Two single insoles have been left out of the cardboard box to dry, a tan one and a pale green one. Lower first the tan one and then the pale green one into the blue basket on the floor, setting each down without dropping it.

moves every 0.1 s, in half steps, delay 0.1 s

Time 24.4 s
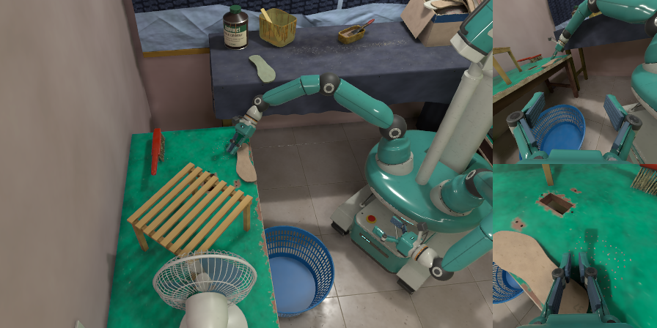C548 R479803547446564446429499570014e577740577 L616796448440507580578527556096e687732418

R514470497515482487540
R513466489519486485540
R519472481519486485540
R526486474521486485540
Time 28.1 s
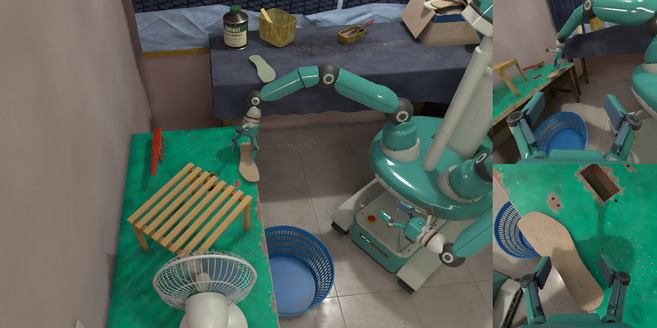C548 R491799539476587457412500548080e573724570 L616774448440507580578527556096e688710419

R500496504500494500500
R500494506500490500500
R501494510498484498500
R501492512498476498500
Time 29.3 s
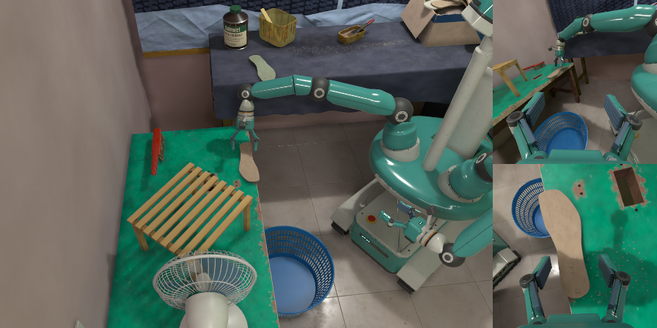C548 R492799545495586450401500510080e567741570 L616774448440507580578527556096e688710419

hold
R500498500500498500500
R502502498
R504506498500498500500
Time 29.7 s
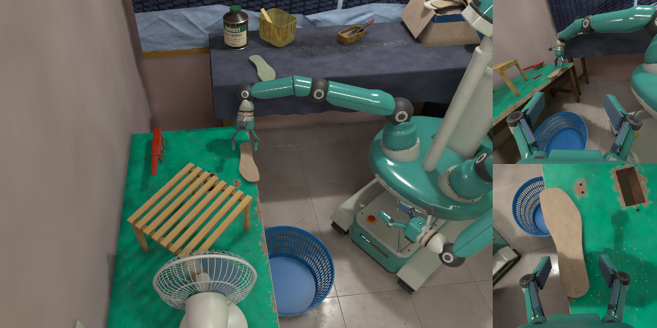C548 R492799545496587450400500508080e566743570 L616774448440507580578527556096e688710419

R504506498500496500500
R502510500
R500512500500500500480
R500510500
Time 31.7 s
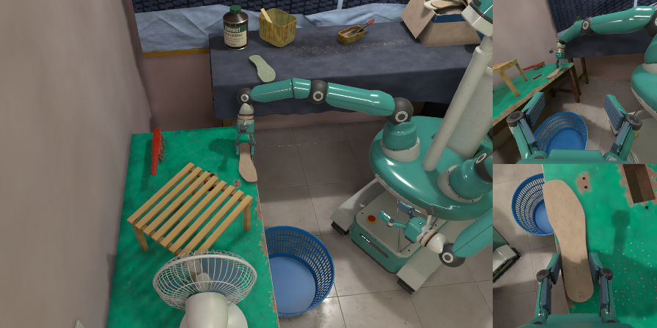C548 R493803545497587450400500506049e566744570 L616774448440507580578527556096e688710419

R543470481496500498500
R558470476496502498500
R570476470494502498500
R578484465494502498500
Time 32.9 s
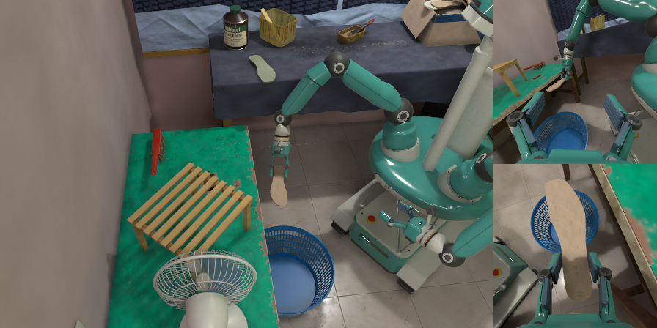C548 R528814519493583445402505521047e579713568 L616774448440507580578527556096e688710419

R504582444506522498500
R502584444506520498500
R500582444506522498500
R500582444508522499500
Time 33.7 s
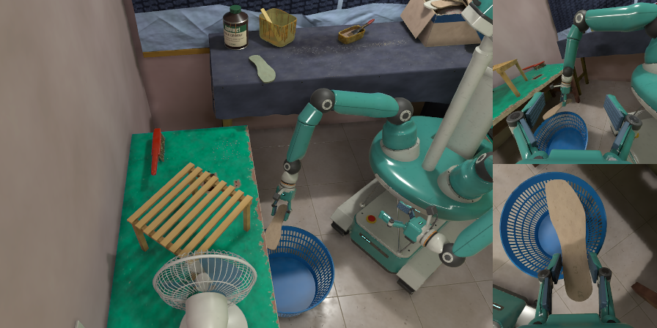C548 R530850496481589458414505550046e567739545 L616774448440507580578527556096e688710419

R506580444506522500500
R508578446504522502500
R507572452504520504500
R507560458502518504500
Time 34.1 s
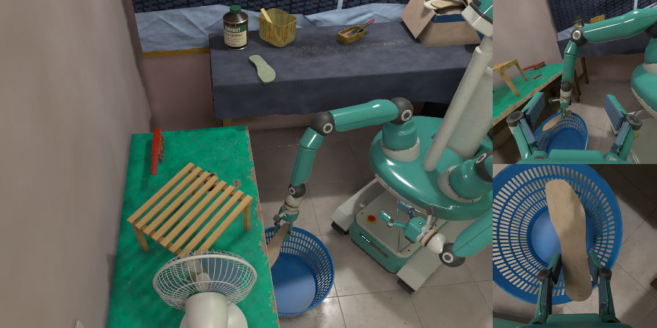C548 R532872483475591468425502566046e568756532 L616774448440507580578527556096e688710419

R506542468500514502500
R503526478500510502500
R501510488
R500500496
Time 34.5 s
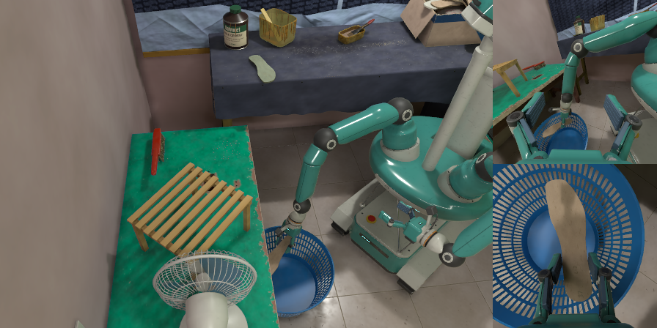C548 R534882476470591473432500573046e571768524 L616774448440507580578527556096e688710419

hold
hold
R500498500
R500506500e500510500 L500506500e498510498
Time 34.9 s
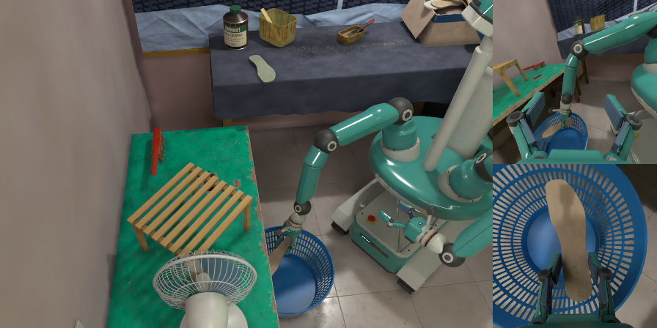C548 R534883476469591473432500574046e572768523 L616774448440507580578527556096e688710419

R500522500e500526500 L500522500e500526498
R500536500e500540500 L502538500e500540498
R500546500e502550500 L502548502e498548496
R498546500e502550500 L500546502e496548496
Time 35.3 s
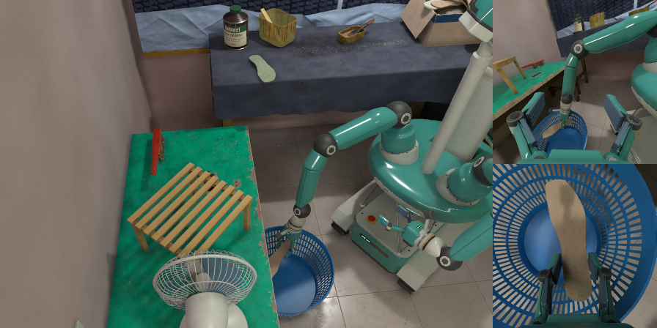C548 R534888476470591473432500574046e572774523 L616779448440507580578527556096e687715418

R498540500e500546500 L500540500e498544498
R500536500e500540500 L500536500e500540500
R500536500e500540500 L502536500e500540500
R500530500e500534500 L500532500e502536502
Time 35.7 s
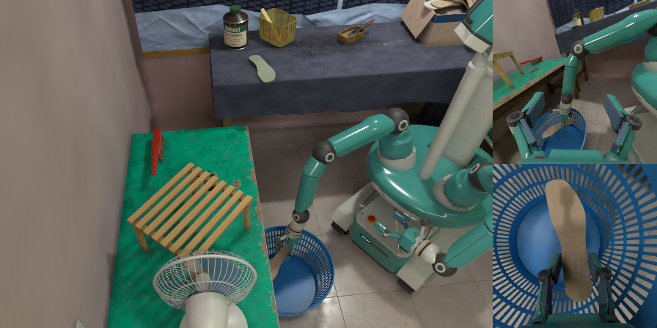C548 R534899476470591472432500574046e572784523 L616790448440507580578527556096e687725418

R500516500e498518500 L502516500e504524506
hold
L500496502
hold
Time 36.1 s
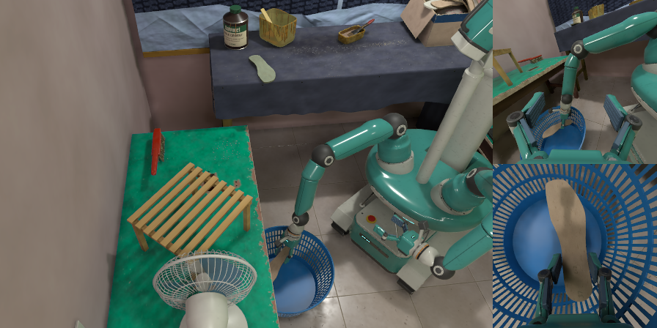C548 R534903476469591472432499574046e572788523 L616794448440507580578527556096e688730419

hold
R500500500
R502514496500504500500
R503534492500508500500
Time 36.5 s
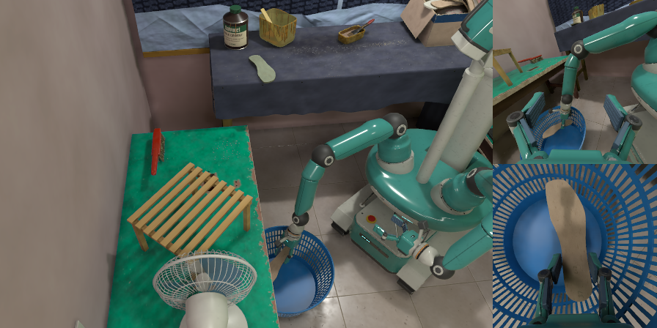C548 R534903476469591473433500574046e572789523 L616794448440507580578527556096e687730419

R503558488500512500500
R505574488498518502500
R507582490498518504500
R505578492498516504500
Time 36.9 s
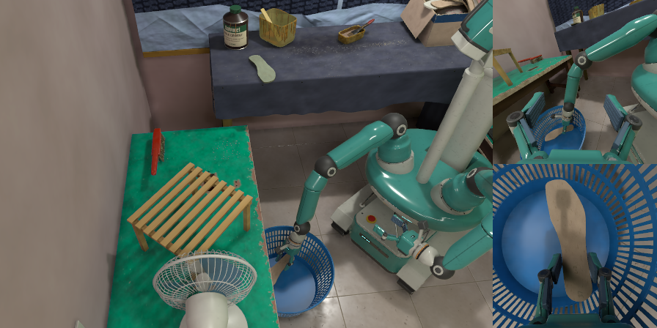C548 R535918474467591476441500581046e576801520 L616794448440507580578527556096e688730419

R502558496498512504500
R500536500498508504500
R500516500
R500504500
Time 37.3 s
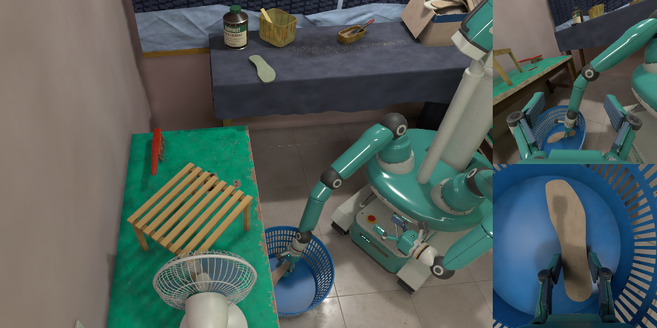C548 R536929473463590477447500585046e584818519 L616794448440507580578527556096e688730419

hold
hold
hold
R500498500
R500500500
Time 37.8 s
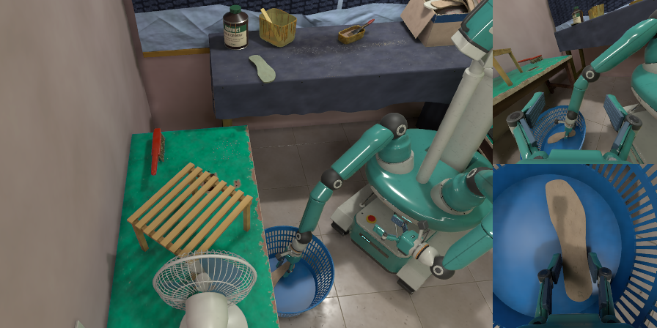C548 R536930473463590477447500585046e585819519 L616794448440507580578527556096e687730419

R500504500
R500508500
R500510502500502500500
R500510502
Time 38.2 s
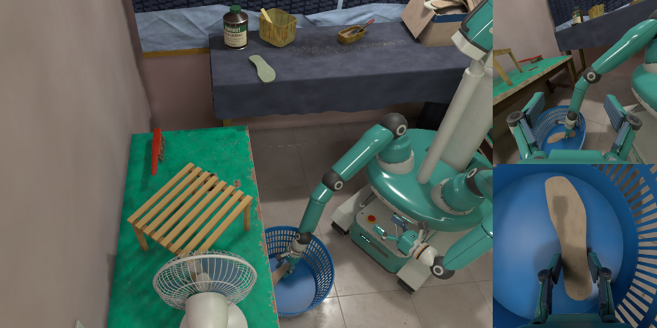C548 R536931473463590477447500585046e586821519 L616794448440507580578527556096e687730419

R500508502
R502498500500500500500
R506498502
hold
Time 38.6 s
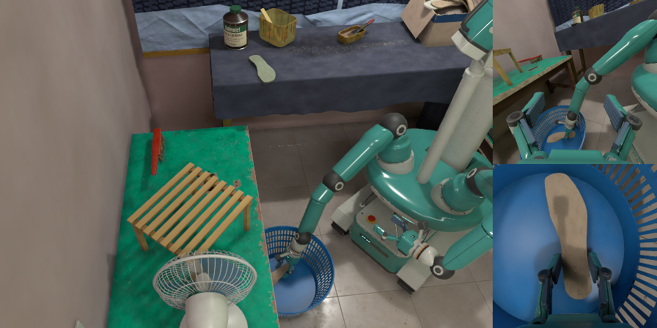C548 R535932473463590476448501585046e587823519 L616794448440507580578527556096e687730418

hold
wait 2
R502498502502500500517
hold
hold
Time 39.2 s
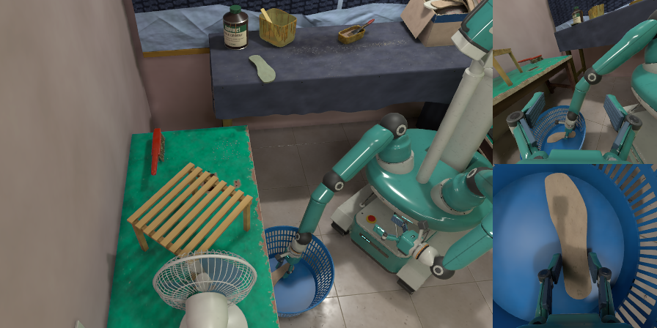C548 R535932473462590477448500585047e587822519 L616794448440507580578527556096e687730418

hold
hold
hold
R498482500500502498500
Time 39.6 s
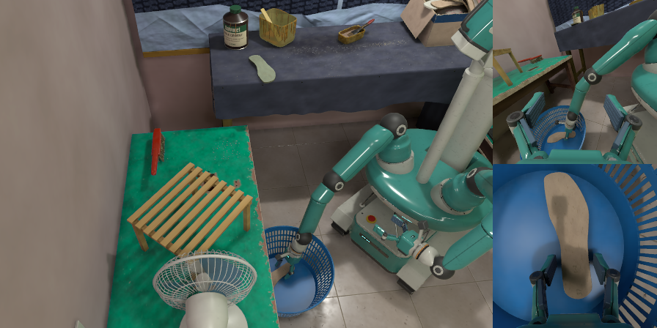C548 R536932473463590477448500585063e587822519 L616794448440507580578527556096e687730419

R494466500502504498500
R488448503504508498500
R488436507504512496500
R483422511504514496500
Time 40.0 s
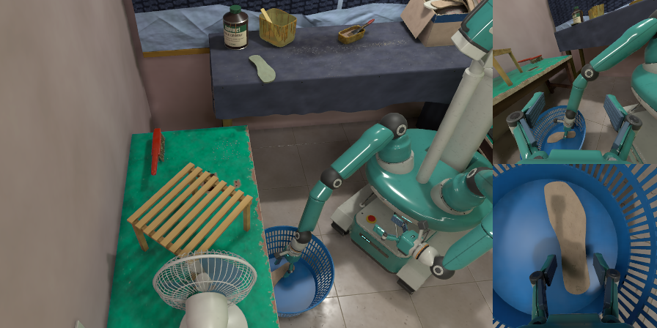C548 R534926473463591480451499587063e583815518 L616794448440507580578527556096e687730418

R483418517504516496500
R487424517504514498500
R491436515504512500500
R493452514502510500500
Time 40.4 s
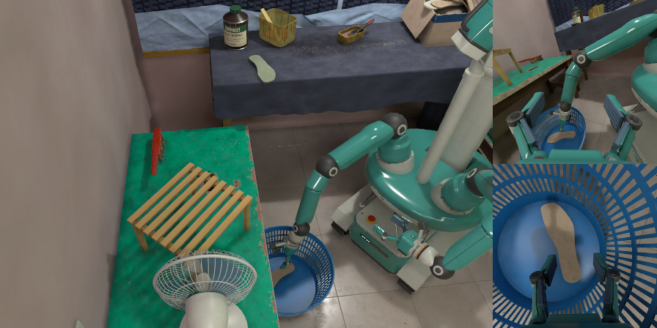C548 R531909476463592486461498592063e576797518 L616794448440507580578527556096e687730418

R495468508502506500500
R500484504
hold
hold
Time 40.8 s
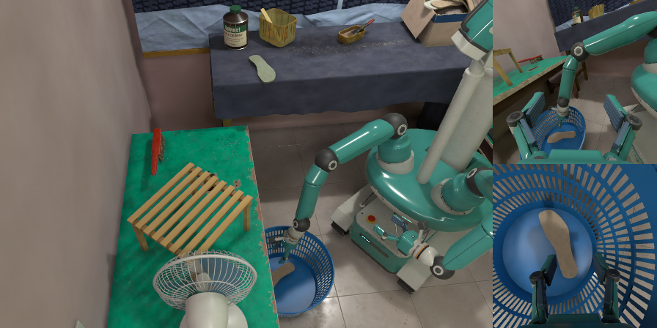C548 R530903478462592490465496594063e574790518 L616794448440507580578527556096e687730418

R500496500
hold
R500488500e500492500 L500488500e500492500
R500474500e500478500 L500474500e500478500
R500458500e500464500 L502460502e500464500
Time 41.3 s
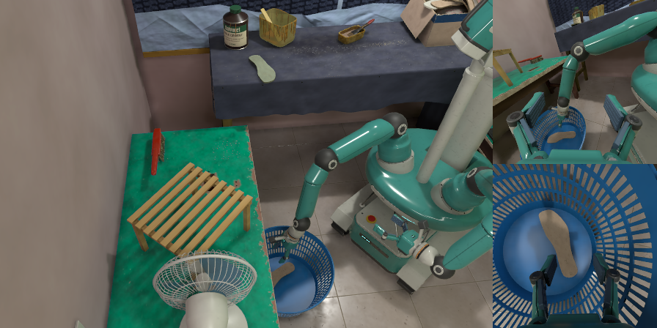C548 R530902478462592490465496594063e574789518 L615793448440507580578527556096e688729419

R500448500e500452500 L502450502e502454502
R500446500e498450500 L500446500e502452502
R500452500e500456500 L500450500e502456502
R502458500e500462500 L500458500e500462500
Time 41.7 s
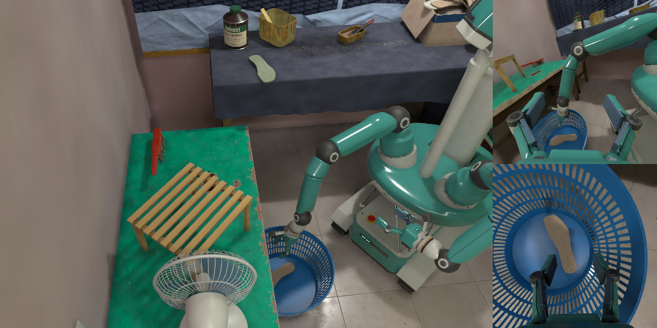C548 R530890478462592490465496594063e574779518 L615782448440507580578527556096e688720419

R500462500e500464500 L502462500e498464498
R500460500e500464500 L502460500e498462498
R500458502e500462500 L500458500e498460498
R500460502e500464500 L500462502e496462498
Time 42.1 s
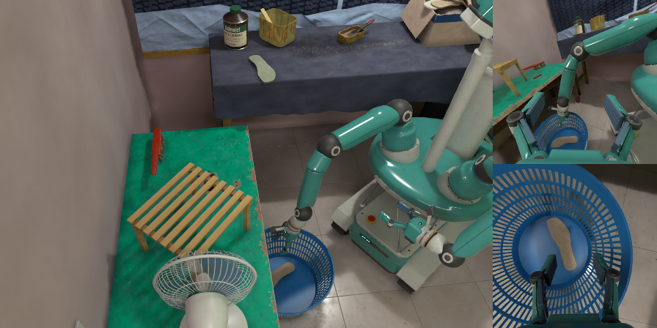C548 R530882478462592490465496594063e574770518 L616773448440507580578527556096e688711419

R500472500e502476500 L500472502e496472496
L502488500
hold
hold
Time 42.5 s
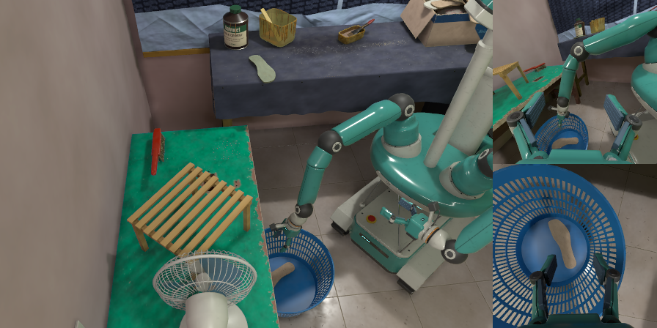C548 R530878478462592490465496594063e574765518 L616769448440507580578527556096e687705418

R500494500
hold
R500492502500502500500
R499478512500504500500
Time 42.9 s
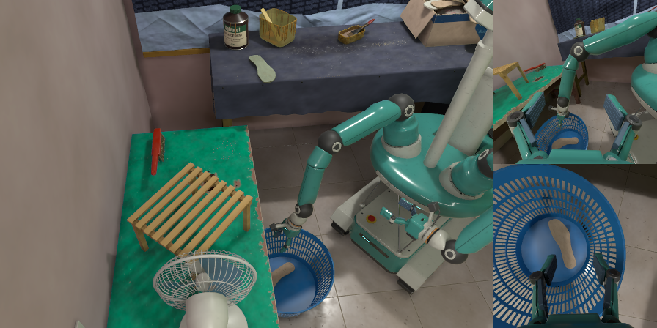C548 R530877478462592490465496594063e574765518 L616769448440507580578527556096e688705419

R499460522502508500500
R498438536504514498500
R497420546506520498500
R496408556506522500500
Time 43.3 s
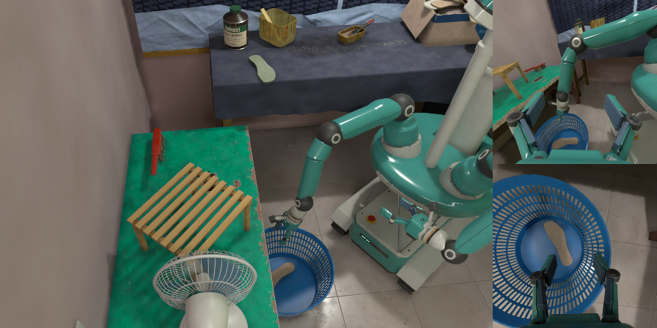C548 R529867484462592495473495596063e573756521 L616769448440507580578527556096e688705419

R498406560506522500500
R498404564506522500500
R496406564506524500500
R492406566504524502500
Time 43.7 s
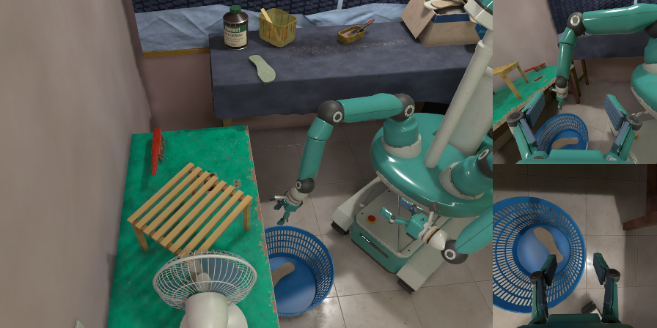C548 R529847497461592504489491599063e572736527 L616769448440507580578527556096e688705419

R488406565504522502500
R484408567504522502500
R482410565504522504500
R480410567502522504500
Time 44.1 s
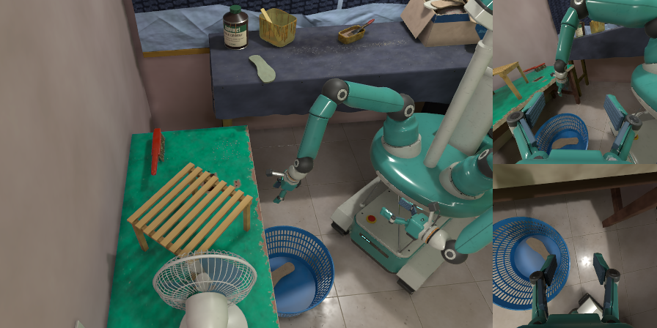C548 R526827511460591513506489599063e575719537 L616769448440507580578527556096e688705419

R480410567502522504500
R480410567504522504500
R480410565504520504500
R480410567502520504500
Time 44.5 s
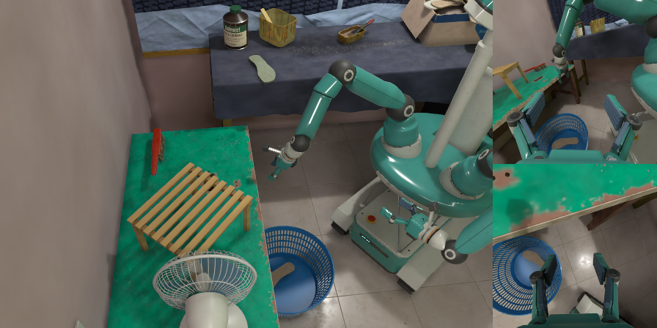C548 R521808526460589521523488597063e580706547 L616769448440507580578527556096e688705419

R482410567502522504500
R482410567502520504500
R482412567502520504500
R484412567502520504500
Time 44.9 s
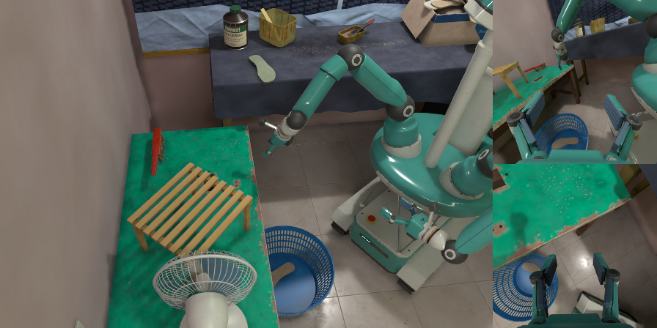C548 R517789540461588527538488592063e587697557 L616769448440507580578527556096e688705419

R486412567502520504500
R485412569500520504500
R483412569500520504517
R485412571502520504500
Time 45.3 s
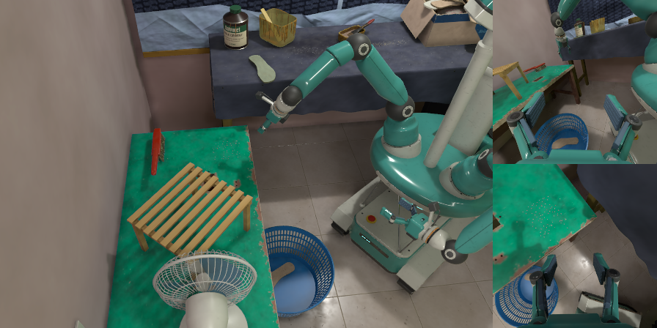C548 R514772554463587533550489586063e594691564 L616769448440507580578527556096e688705419

R487414573502520504500
R487418575502520504500
R487420577500518504500
R489428583500520504500
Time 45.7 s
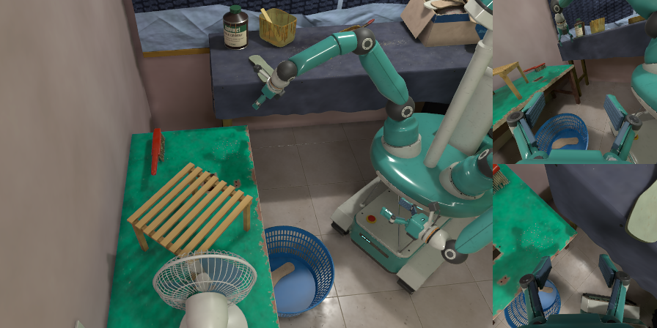C548 R511754570465586538563491577080e598688569 L616769448440507580578527556096e688705419

R488436589500520506500
R486450597502520506500
R485464603502520504500
R485480607500520504500
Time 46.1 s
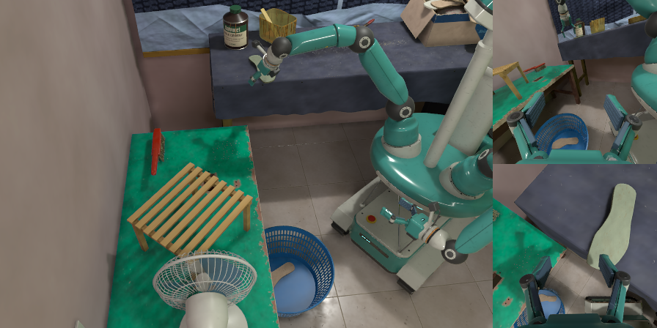C548 R508739592469585543575494566080e598689573 L616769448440507580578527556096e688705419

R487492609500520506500
R489500612500520506500
R489504610500520506500
R491510600502518506500
